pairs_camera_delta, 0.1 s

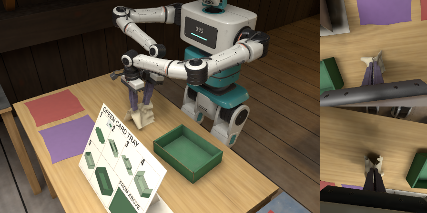R -69 -24 1406, -22 87 43, 58 48 -66, 5. L -124 3 1374, 1 80 59, -59 -48 65, 4. Base. Camera 920, 0 -81 -59

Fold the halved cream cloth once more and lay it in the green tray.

R: position x=+8 y=-28 z=-27 rotation rx=+0.2 ry=+0.0 rz=+0.0 grip=-1 | L: position x=+8 y=-28 z=-27 rotation rx=+0.0 ry=+0.1 rz=-0.2 grip=+1 | base forward=+0 left=+0 turn_left=+0.0
